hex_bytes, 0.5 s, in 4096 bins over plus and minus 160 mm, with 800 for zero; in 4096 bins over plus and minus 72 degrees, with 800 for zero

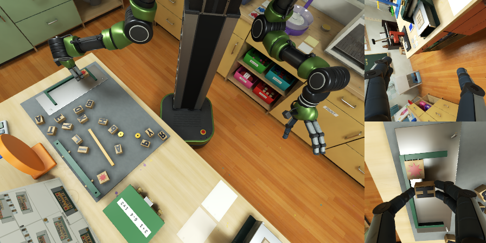R -480 803 607, 1 100 0, 72 -1 -70, 35, tips 0 -27 145, 12 25 147, -12 25 146. L 494 568 194, 15 62 -77, -11 78 61, 126, tips 0 75 145, 12 -74 147, -12 -74 147. Base. Camera 869, 10 91 41, 99 -10 0

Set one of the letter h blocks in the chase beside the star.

7F47F59197FC8097FCD66800800800800800800800800800800800800800800800000800800800800800800800800800800800800
